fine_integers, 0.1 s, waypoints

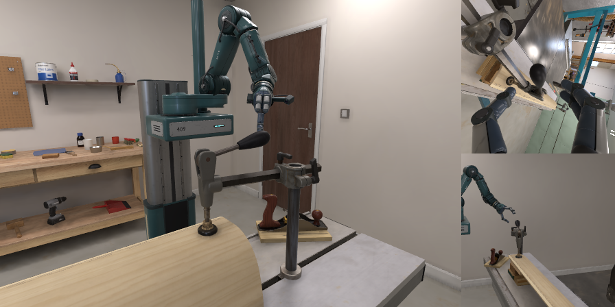R 456 51 1283, 59 -59 -55, 45 -32 83, 66, tips 0 -41 122, 10 40 123, -10 39 123. Camera 959 -402 1343, -80 56 -21, 58 82 -1
45646,5062,128300,19730,9277,4058,6568,0,-4057,12213,967,3962,12305,-967,3941,12309

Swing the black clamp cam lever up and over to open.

47280,3887,127300,19741,9262,4062,5229,0,-3585,12213,967,3595,12304,-967,3576,12307
